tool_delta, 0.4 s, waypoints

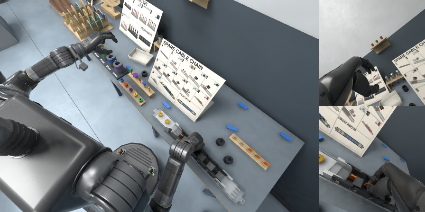R 135 764 184, 0 100 1, 79 -1 62, 0, tips 15 38 124, 17 52 126, 7 44 65, -10 42 57, -21 41 52. L -248 486 593, 50 71 50, -50 71 -50, 41, tips 15 -19 124, 24 -75 125, 6 -74 125, -10 -40 66, -22 -39 59. Base. Camera 817, -3 88 46, 100 3 0

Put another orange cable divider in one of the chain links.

R500500508500500501500t502507498i501492497m500500500r500499500l500500500 L500500500500500500501t500500500m500499500r500500499l500500500 B500500500
